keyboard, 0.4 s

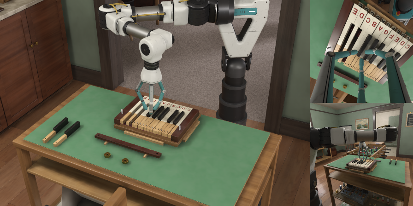R -45 982 1466, -5 100 3, 88 6 -46, 27, tips 0 -21 199, 17 10 199, -17 10 199. Base. Camera 1072, -1 54 84, 100 3 0

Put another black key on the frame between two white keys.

> a10 r9 s2 z7 thumb 0 -3 0 index 4 2 0 middle -3 2 0
